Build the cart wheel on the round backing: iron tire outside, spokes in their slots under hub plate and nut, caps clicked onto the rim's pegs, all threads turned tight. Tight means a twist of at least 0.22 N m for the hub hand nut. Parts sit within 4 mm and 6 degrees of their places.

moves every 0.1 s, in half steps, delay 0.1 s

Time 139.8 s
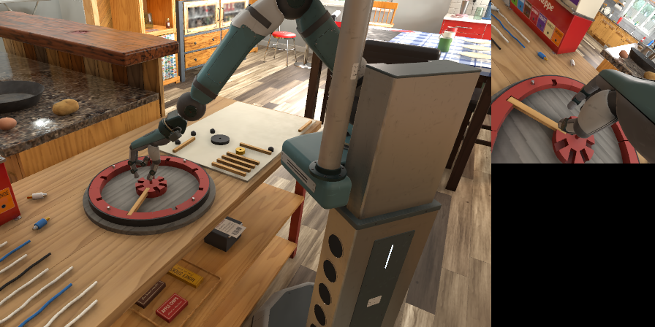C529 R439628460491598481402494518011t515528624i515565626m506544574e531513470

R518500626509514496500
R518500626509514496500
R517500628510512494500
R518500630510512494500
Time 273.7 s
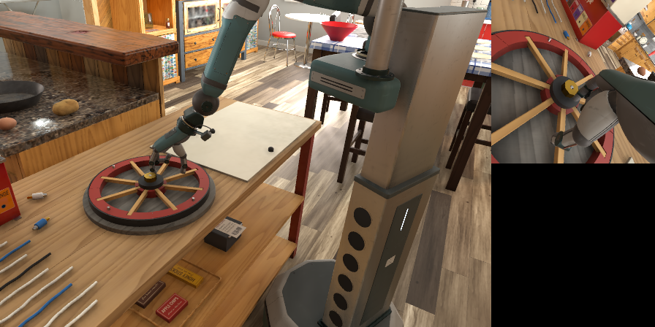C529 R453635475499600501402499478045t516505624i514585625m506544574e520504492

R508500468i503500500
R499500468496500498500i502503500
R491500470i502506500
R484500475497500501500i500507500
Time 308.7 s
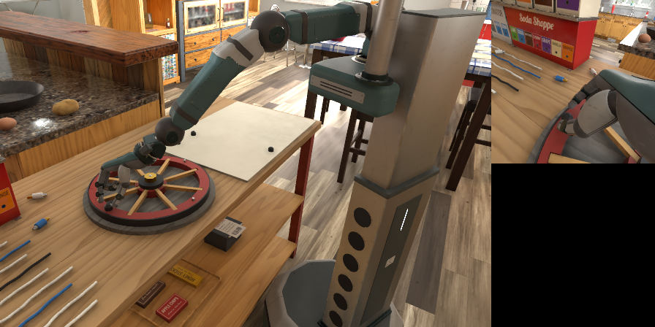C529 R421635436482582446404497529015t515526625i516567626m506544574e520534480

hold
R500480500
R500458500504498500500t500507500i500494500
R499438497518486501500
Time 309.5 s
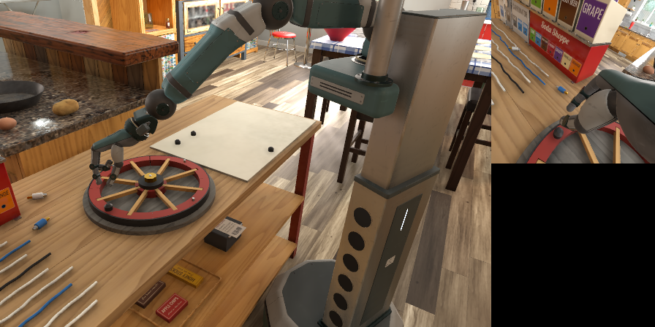C529 R421619435491593465400493506002t515535625i516559625m506544574e521521480

R498438492545452497500t500505500i500495500
R498444492539454499500t501506500i501494500
R499454493533460497500t500504499i500497499
R500472496521474500500t500509497i501493497m500500498
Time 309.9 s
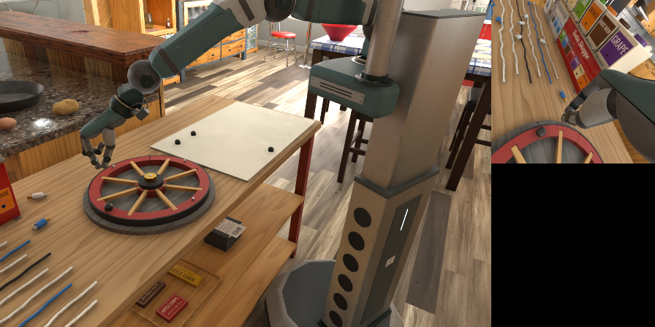C529 R421607435499600494404497471000t515541625i516554626m506543575e522516479

Ri501492497m500500497
Rt501505499i501496499m500500497
Rt501504499m500500497
Rm500500497
R500508500m500500497e500510500
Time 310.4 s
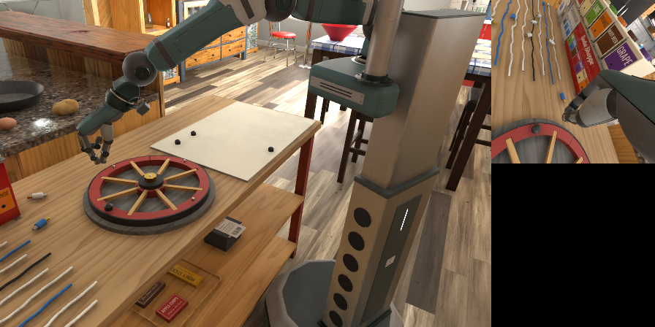C529 R421604435499600500407499464000t515542625i517554626m506543571e522516478

R502520501e499522502
R502536501e499536502
R500546500t500504498e500548500
R500556500i500496499e498558499
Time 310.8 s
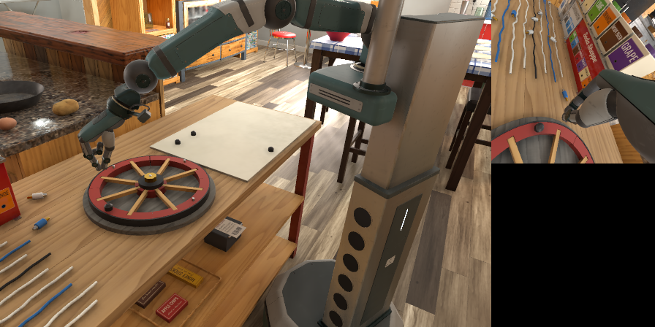C529 R421610435499600500407499464000t515542625i517554626m506543568e522520478

R500558500t500503498e498558499
R500554500e498554499
R502548501i501497499e500548500
R502544501e500546500
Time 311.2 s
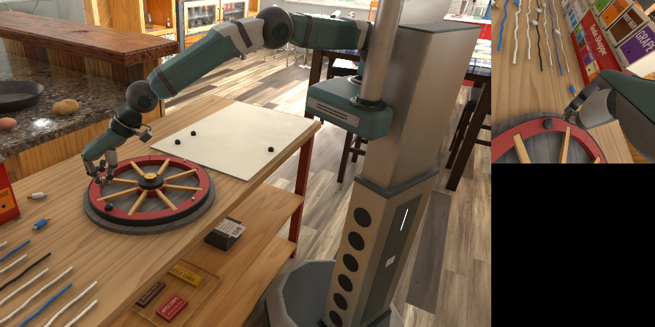C529 R421622435500600500407499464000t515542624i516553626m506543568e522532478

R500544500e500546500
R500540500e500544500
R500528500e501532503
R502512501
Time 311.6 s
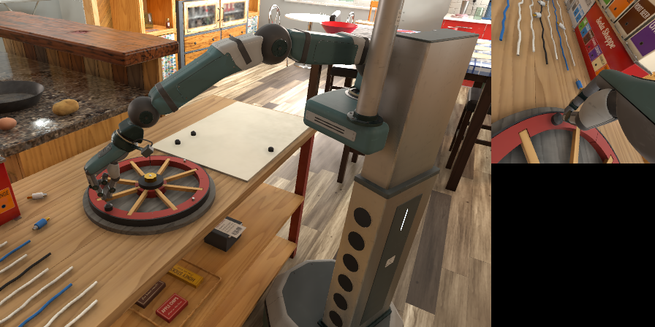C529 R421631435499600500407499464000t515542624i517553626m506543568e522541478

hold
hold
R500502500
hold
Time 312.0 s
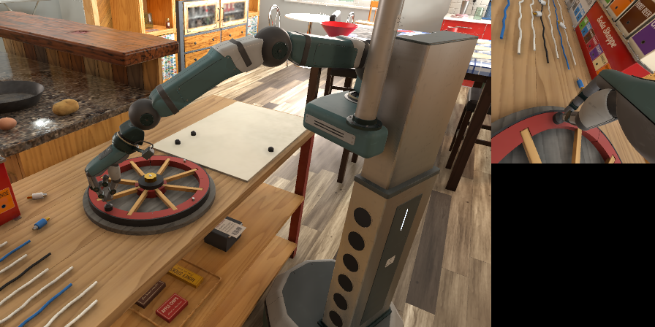C529 R421632435499600500407499464000t515542624i517553626m506543568e522543478

hold
R500506500501500498500
R500512500
R500512500
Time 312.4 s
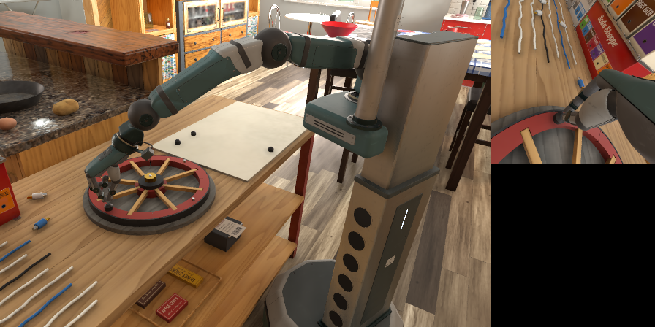C529 R421632435500600500407500464000t515542624i517553626m506543568e522544478

hold
R500508500
R500516500
R499522502
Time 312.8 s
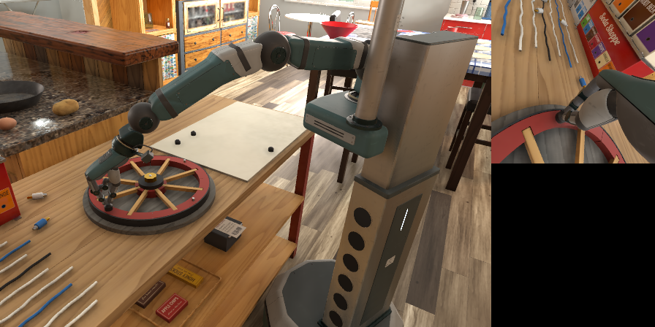C529 R421635435500600500407500464000t515542624i517553626m506543568e522546478

R502526501t501507498i501495498
R502534501i501495498m500500501
R502542501m500500502
R502548501
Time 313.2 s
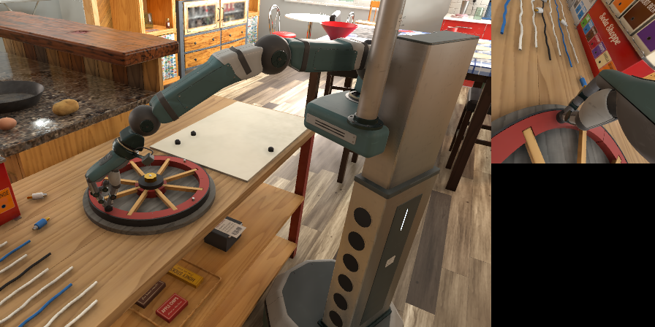C529 R421636435499600500407499464000t515541624i517553625m506543569e521548478

R502552501
Rt501508498i501494498
hold
hold
R502560501
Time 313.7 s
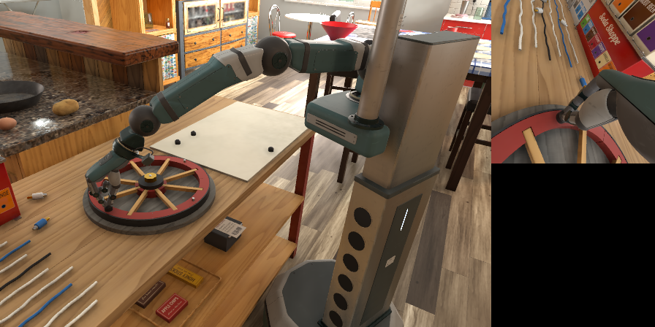C529 R421636435499600500407499464000t515541624i517552625m506543570e521549478

R502564501
Rt501509498i500494498m500500501
R501566503
hold
R490510497501500498500
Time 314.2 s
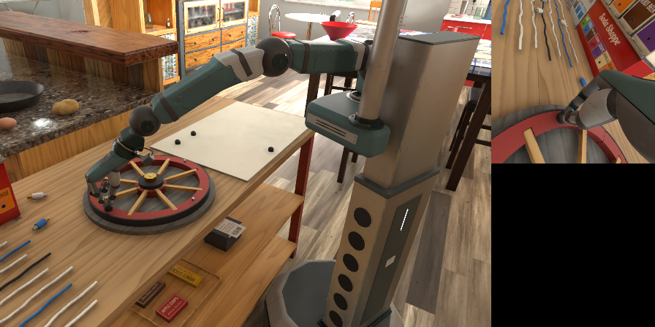C529 R421635434499600500407499464000t514541624i517552625m506543571e521550478

hold
hold
hold
hold
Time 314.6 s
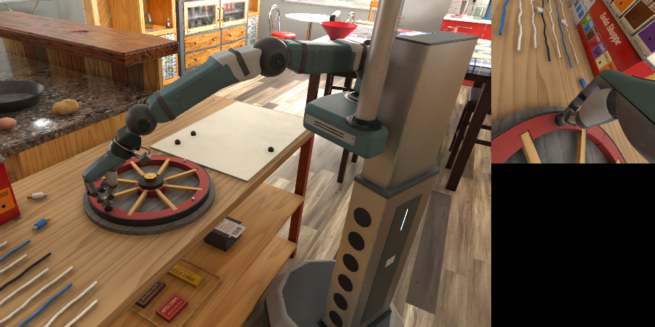C529 R420635434500600500407500464000t514539625i517550625m506543571e521549478

R502526501
R506540506
R506554506
R503566504
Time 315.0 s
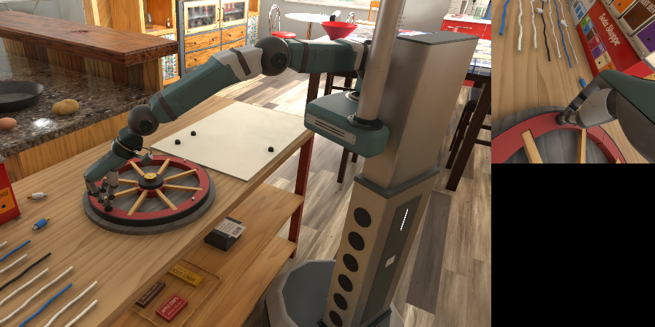C529 R420635434499600500407499464000t514540625i517551625m506543571e521549478

R501568503
hold
hold
R501576503
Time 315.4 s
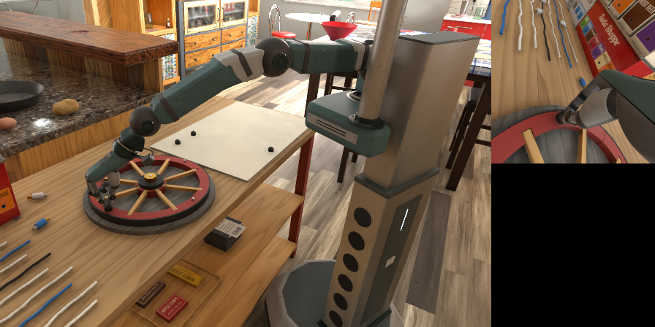C529 R420636434498600499407498464000t514539625i517551625m506543571e521550478

R501582503
R490510497501500498500
hold
hold
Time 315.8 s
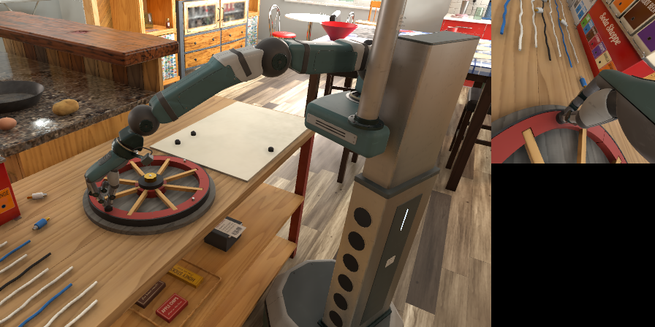C529 R420635434500600500407500464000t514538626i517550625m506543571e521550478

R502516501
hold
hold
R502508501
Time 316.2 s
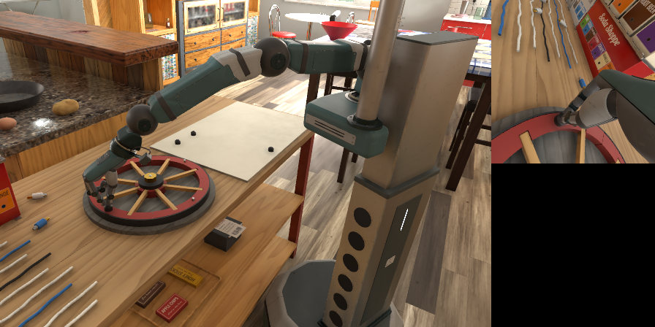C529 R419635434499600500407499464000t514538626i517549624m506543571e521549478

R507498504500500500500
R506484506t502505498i500502500
R505468512498502499500t501492499i499512501m500500502
R509470539496510500500t501483500i499519501m500500503
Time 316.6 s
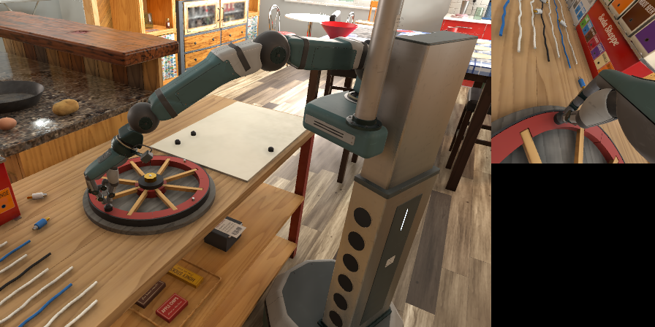C529 R420633435499600500407499464000t514541625i517552625m506543571e522545478

R516484572494518499500t500482500i498518501
R522496603489526499500t500488500i499511500
R526500616488532501500
R526500623487534500500
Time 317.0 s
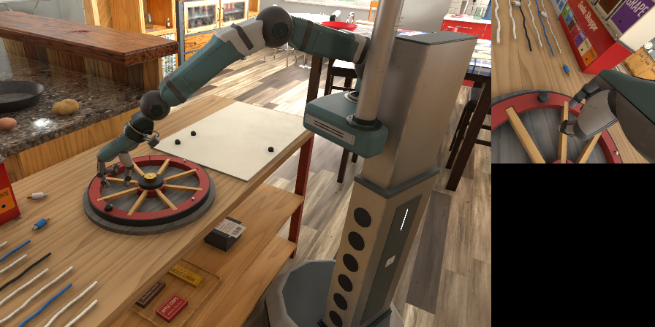C529 R424630451499600494402498478019t515523625i515571626m506543574e523532484

R527500626488534498500
R529500627489534499500
R529502627488534501500
R528502629487536502500
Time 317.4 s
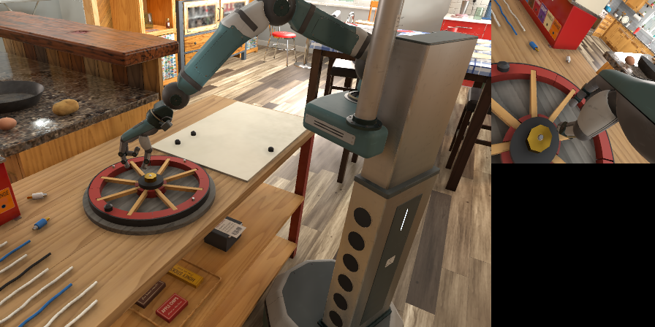C529 R430630476496599485400497504020t515523624i515571626m506543574e525520495

R526502628487536502500
R528500629488536501500
R529502627488536501500
R529500627487536502500
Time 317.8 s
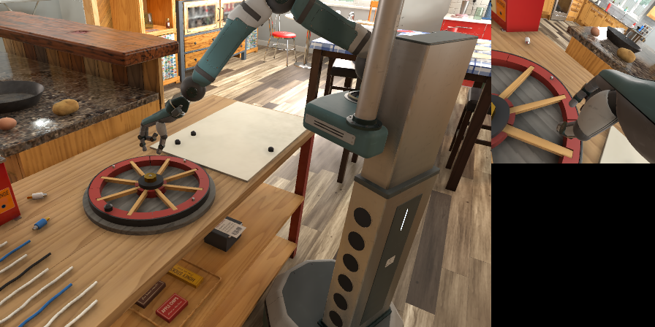C529 R436630502490597477405497530020t515523624i515571626m506543574e527514507

R530502630488538505500
R530500630488538505500
R531502628488536505500
R529506623488536505500
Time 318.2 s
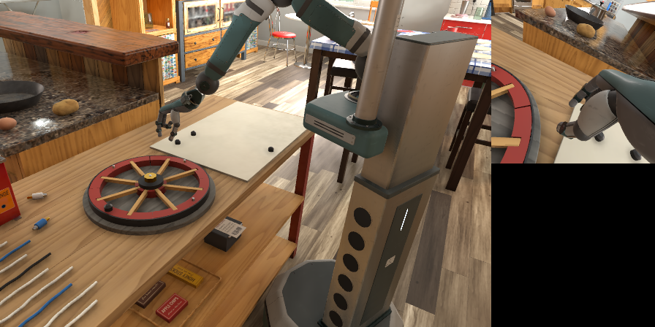C529 R441630528480594473417498555020t515523624i515571626m506543574e529511519

R529512615490534506500
R521530584494524503500
R512550545497512501500
R502550517
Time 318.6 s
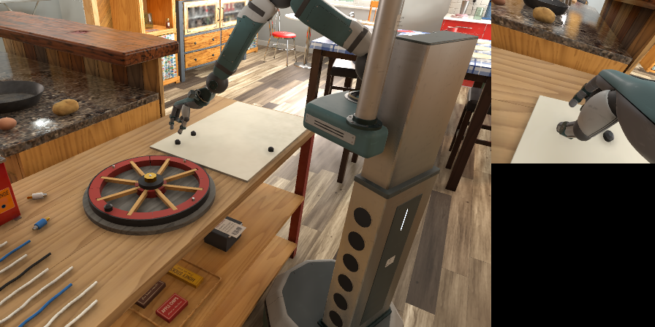C529 R446634548471591471430500571020t515523624i515571626m506543574e531513530

R501540507
R503522504
hold
hold
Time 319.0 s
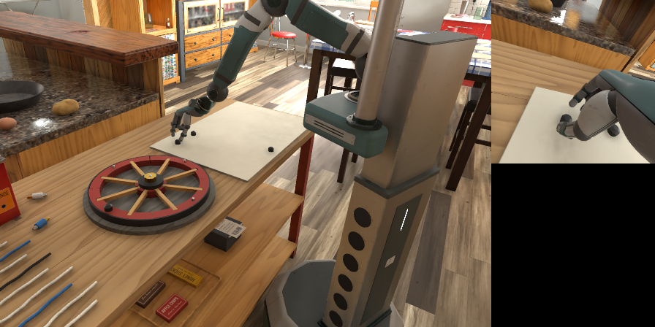C529 R446641549471591472430500572020t515523624i515571626m506543574e528519532

hold
R500510500
R502520501
R502522501
R502518501
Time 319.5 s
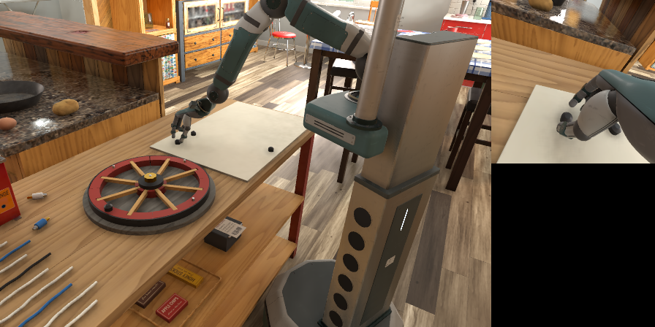C529 R446643549471591472430500572020t515523624i515571626m506543574e527521532

hold
hold
Rt500506500i500495500
hold
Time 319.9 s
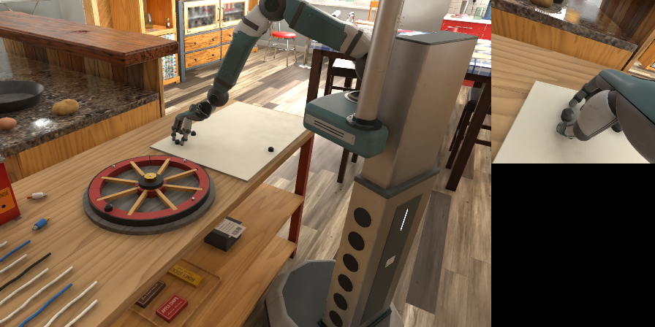C529 R446645549471591472430500572020t515522624i515571626m506543574e526522532

Ri500495500
Rt500505500i500495500
Rt500504500i500495500
Rt499504500i500495500
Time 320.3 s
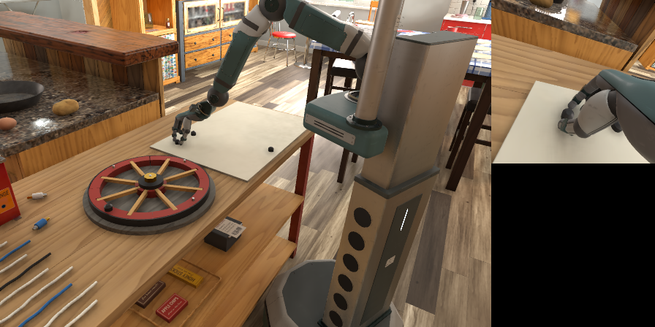C529 R446645549471591472430500572011t516528625i515566626m506543574e526522532

Rt499505500
Rt500505498i501494498
Rt501510497i502490497m500500497
Rt501514495i502485495
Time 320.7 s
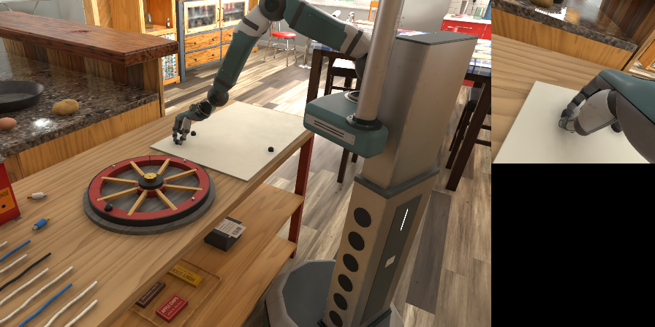C529 R446645549471591472430500572007t516531625i515563626m506543574e526522532

Rm500500497
Rt500509497i501490497m500500497
Rt500507498i501493498m500500497
R500500500m500500497
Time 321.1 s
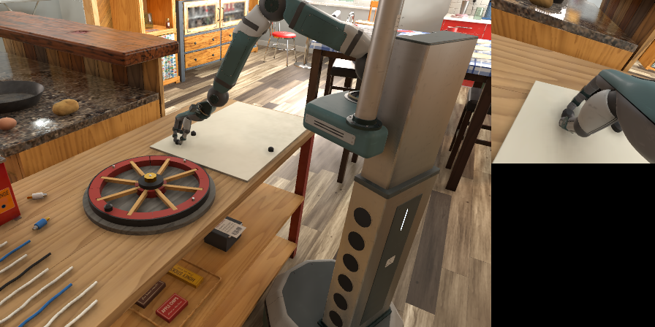C529 R446645549471591472430500572007t515531624i515562625m507544570e526522532

Rm500500497
R500498500m500500497
R500482500
R500460500m500500497
R499432497
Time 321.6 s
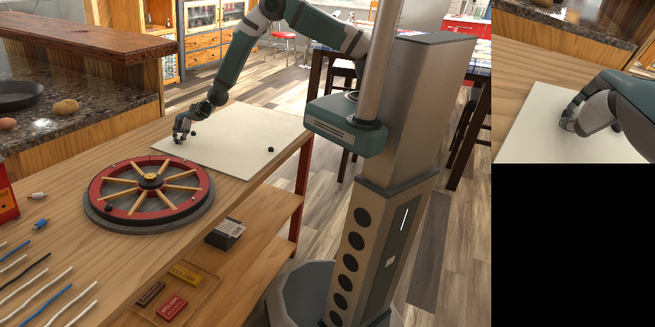C529 R446644549471591472430500572007t515531624i515562625m507544566e527522532

R494418490500498500500
R471430457500492500500
R449456422500484500500
R433480400500480500500
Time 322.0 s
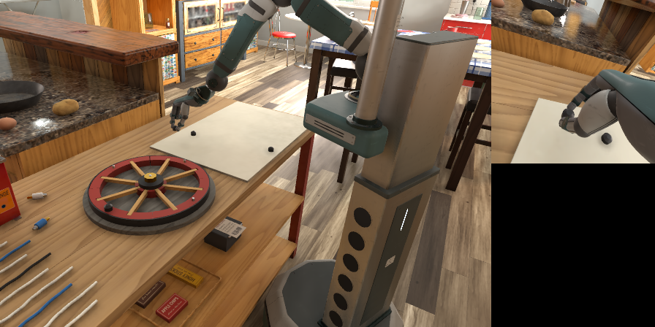C529 R444629546471591471429499570007t515531624i515562625m507544564e531512529

R429494391500480500500t501509498i501491497m500501499
R430500389500480500500t501511498i502489497
R428500389500480500500t501512497i502488496
R428500389500482500500t501514496i502487496
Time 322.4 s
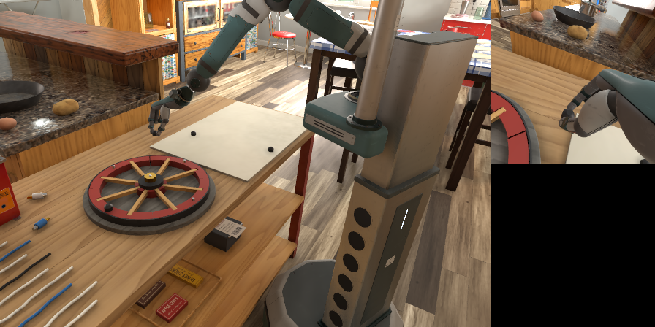C529 R430627524476591467419500559007t515531624i515562625m507544563e527516519

R430500389499482502500t502515495i503485495
R430498389499482502500t502516495i503484495
R434500396499484502500
R448516420499488502500
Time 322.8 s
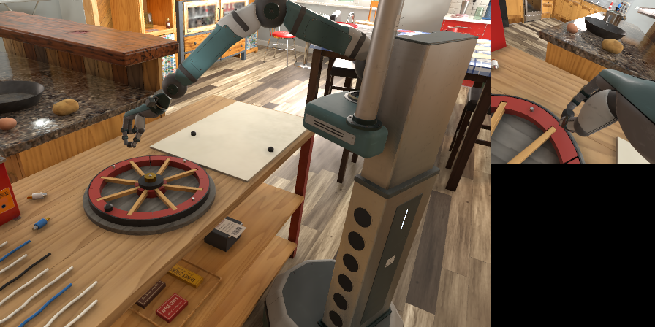C529 R415627501481592465412500547007t516532624i516562625m507545563e521526509

R466532445499492502500
R485536474
R496530491
R500518500
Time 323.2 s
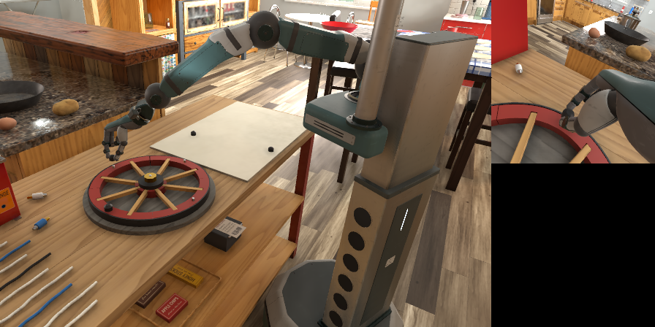C529 R407632488483591463409500542006t515532624i517562626m507545563e517538503

R500510500
R500504500
hold
hold
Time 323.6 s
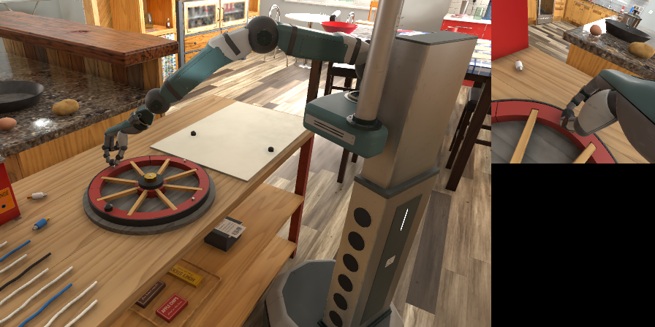C529 R407635488483591463409499542006t515532624i517562626m507545563e517540503

hold
R501502503499502497500
R503504504498502495500
R502508501498502495500
R500510500
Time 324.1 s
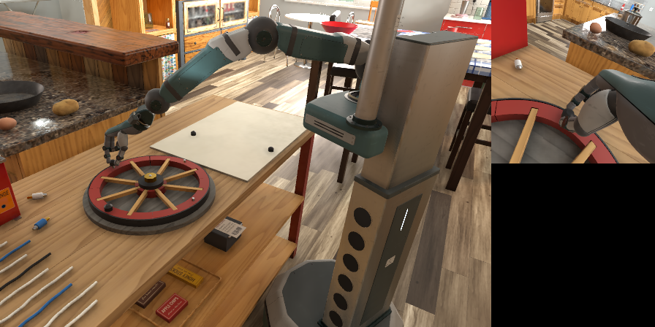C529 R407636488484591463410501543006t515532624i517562626m507545563e517541503

R500510500
R502508501t503515495
R502504501
hold
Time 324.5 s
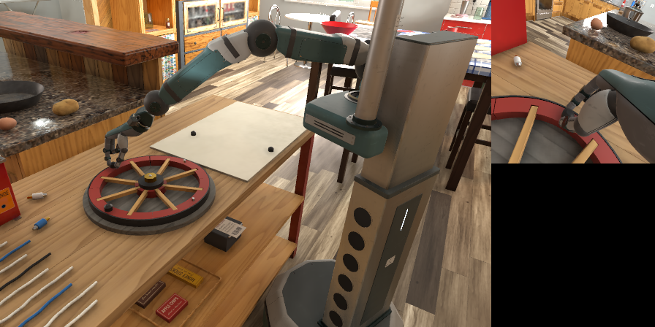C529 R407638488485591463410503543006t516532624i517562626m507545563e516542503

hold
Rt502511497i501488496
Rt500504499i500496499
Rt500499500i500501500
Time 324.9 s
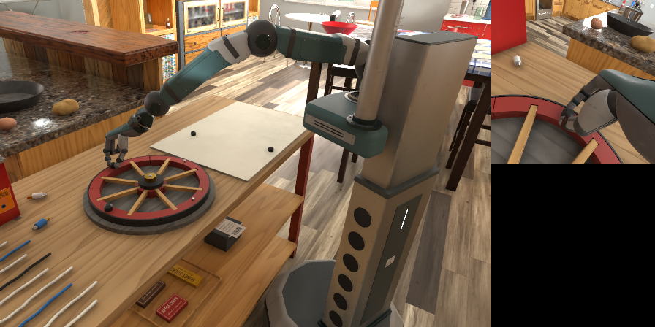C529 R407638489485591463410503543006t517532624i516562626m507545563e516543503

Rt499497500i500503500
R500500500t500495500i501504500
Rt499494500i500505500m500499505
Rt499497500i499503500m500498507
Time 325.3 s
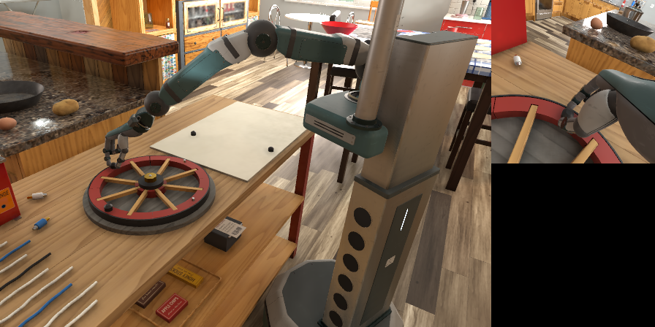C529 R407638489485591463410503543012t516528624i516566626m507545563e516543503

Rm500499509
Ri499499499
hold
Rm499500502
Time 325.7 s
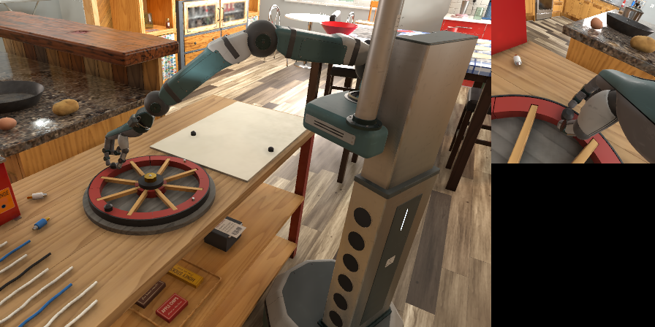C529 R407638489485591463410503543015t516526624i515568626m507543572e516543503

Rm499500502
hold
R500498500
R500486500
R500476500502498501500t500505500i500496500
R501476498514484499500
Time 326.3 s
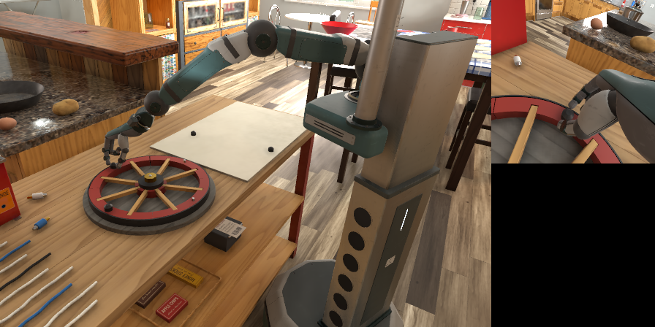C529 R407637488485591463410503543015t516526624i515568625m506543574e517542503

R500486496527468496500
R497492494537456495500t499504500i500496500
R497496494540450494500t499504500i500496500
R497496494541448495500i500496500
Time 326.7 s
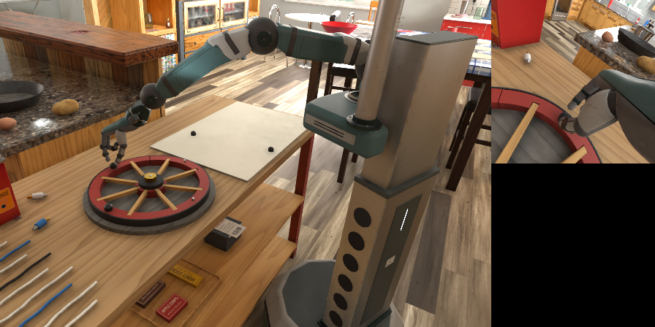C529 R407634488493597476403499524008t516531624i515564625m506543574e517541503

R499496493536452497500t500504500i500496500
R500498496522470498500t500504500i500496500
R501500498t500504500i500496500
R500508500t500504500i501495500
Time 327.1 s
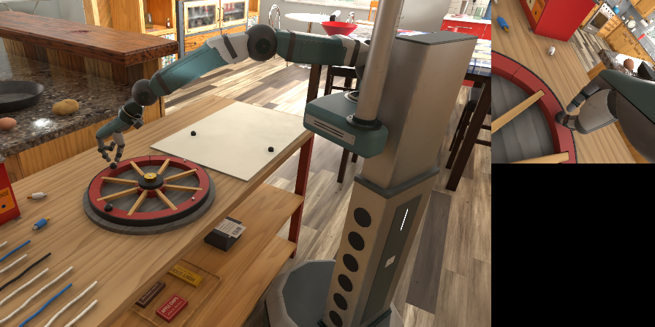C529 R407633488499600499400499492000t515536624i516559625m506543574e516545501

R500516500500500500500t500504500i501495500
R500522500t500504500i501495500
R500524500t500502500
R502532501t501507498i501494498m500500499
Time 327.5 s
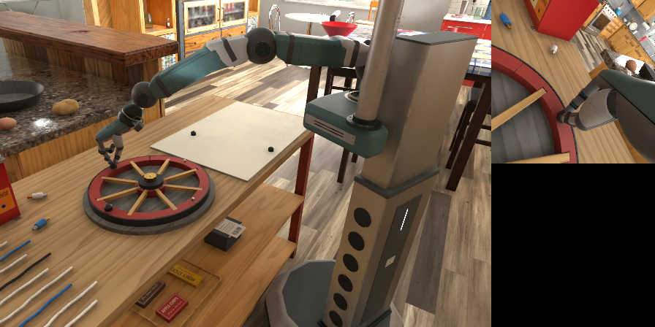C529 R407635488499600500400499491000t515539625i517554626m506543574e516547501

R502542501m500500498
R504546500
R504550500m500500498
hold
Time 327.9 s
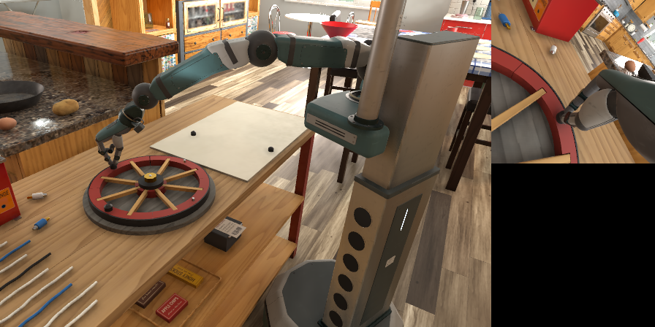C529 R406636488498600500400498492000t515538625i517552625m506543573e516549501

hold
R504556500
R504560500
R506562501
